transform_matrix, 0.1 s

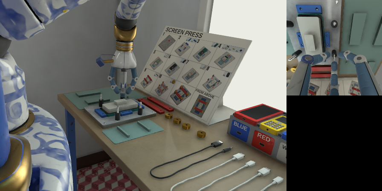R 384 -353 53, 2 0 -100, 97 -26 3, 25, tips 0 -20 147, 18 10 146, -18 10 146. Base. Camera -441 -117 359, 88 -33 -35, -33 -94 6
matrix: 0.258 0.966 0.025 0.384 0.966 -0.258 -0.005 -0.353 0.002 0.025 -1.000 0.053; gripper: 0.025; thumb: 0.000 -0.020 0.147; index: 0.018 0.010 0.146; middle: -0.018 0.010 0.146
base: 0.000 0.000 0.000

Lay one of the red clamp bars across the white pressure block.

matrix: 0.258 0.966 0.025 0.383 0.966 -0.258 -0.005 -0.354 0.002 0.025 -1.000 0.058; gripper: 0.052; thumb: 0.000 -0.036 0.147; index: 0.031 0.018 0.146; middle: -0.031 0.018 0.146
